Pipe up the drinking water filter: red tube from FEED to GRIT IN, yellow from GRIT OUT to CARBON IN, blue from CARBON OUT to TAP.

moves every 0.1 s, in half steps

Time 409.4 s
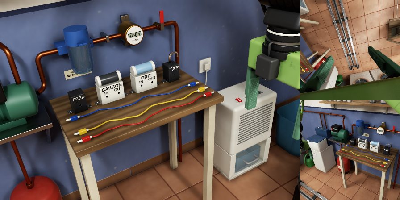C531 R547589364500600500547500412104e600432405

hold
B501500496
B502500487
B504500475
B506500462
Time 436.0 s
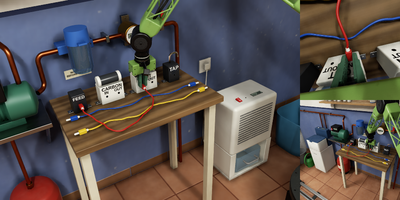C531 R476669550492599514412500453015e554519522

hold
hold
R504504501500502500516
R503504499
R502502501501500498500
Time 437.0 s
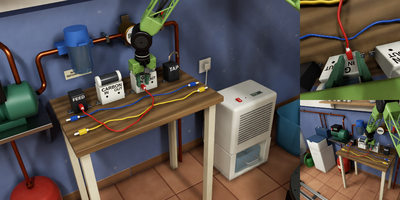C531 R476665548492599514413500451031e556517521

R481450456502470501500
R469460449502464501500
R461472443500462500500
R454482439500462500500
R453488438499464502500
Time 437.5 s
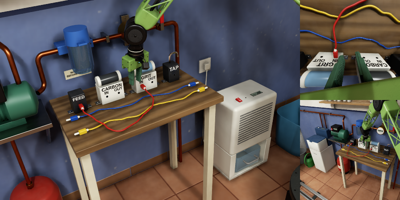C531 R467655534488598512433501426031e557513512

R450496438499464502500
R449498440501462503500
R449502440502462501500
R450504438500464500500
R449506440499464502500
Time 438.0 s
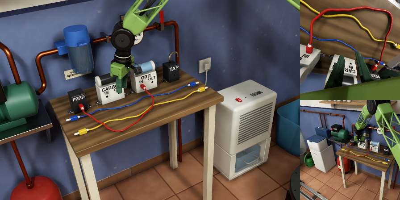C531 R454655518484598507462501407031e552518503

R448506441499462502500
R448506441501462503500
R448510441499462502500
R448508441499462502500
R446512443499464502500
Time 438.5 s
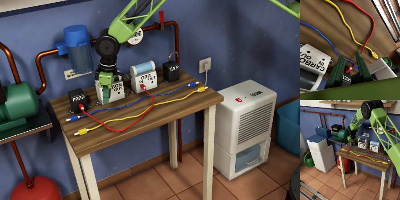C531 R440657502481598501497500400031e545527496

R448512441499464502500
R448514441501462503500
R448516444501462503500
R450520445499464502500
R454526450499466502500
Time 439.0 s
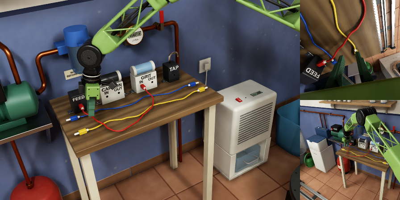C531 R426661486481598494531500405031e537540489

R462528463499472502500
R477524477499480502500
R489516491499488502500
hold
hold
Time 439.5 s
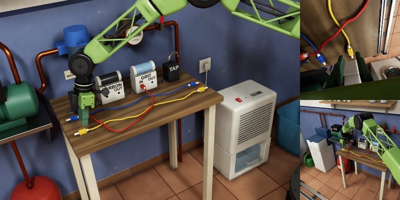C531 R420666481482598490546500411031e532548487

R500500500
hold
R498508499
R495522497
R492538494500498500495
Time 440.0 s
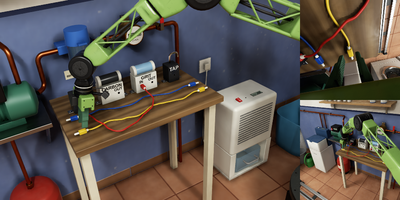C531 R419670480482598490546500411031e532550487

R492546494
R493540496
R495528497
R497514498
hold
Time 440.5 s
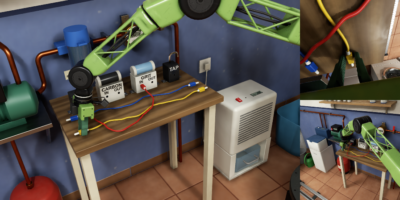C531 R418677479482598490547500412026e529556487

hold
R500500500500500500474
hold
hold
hold
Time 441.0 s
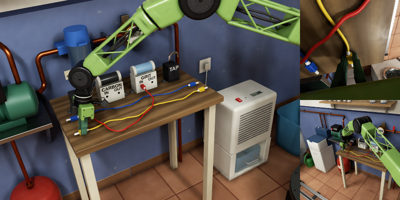C531 R418677479482598490547500412015e529556487

hold
hold
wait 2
R500492500500504500500
R502486501500508500500
R502478501500518500500
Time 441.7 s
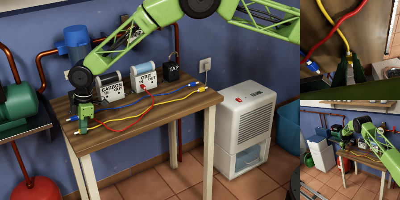C531 R418676479481598491544500410015e529555486

R501472503500528500500
R502466504500534500500
R503466507501536498500
R503466509501536498500
R506464513500538500500
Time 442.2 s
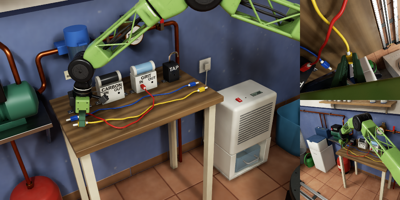C531 R418668481480598497516500401015e532549485

R510464518500538500500
R512470525500538500500
R515474529500536500500
R518474534501536498500
R521480538501538498500
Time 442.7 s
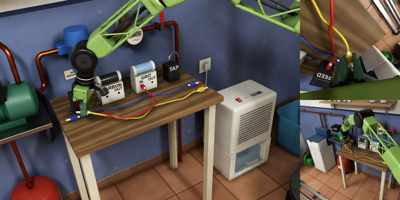C531 R422659488480598504481500402015e536541486

R523488541500538500500
R525490545500536500500
R527496546501536498500
R530504549501538498500
R532506550500538500500
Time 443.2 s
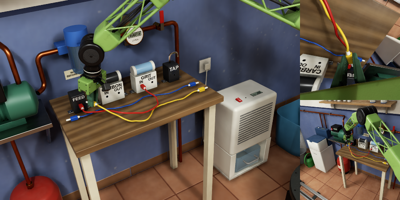C531 R429658500483598511448500415015e539536491

R532510553500536500500
R534516554501536498500
R534524554501538498500
R534530554501538498500
R529538550500534500500
